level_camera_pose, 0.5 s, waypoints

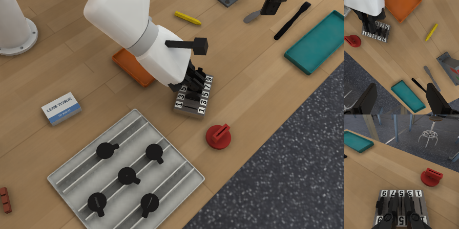R 94 599 378, 74 64 -19, -25 0 -97, 11. L 226 449 506, -3 100 -3, -8 3 100, 89. Camera 668, 7 90 43, 100 -7 0
R524650345574564481475500403011 L557612377497600497492503600089

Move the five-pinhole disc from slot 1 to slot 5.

R522638345574564481475500403051
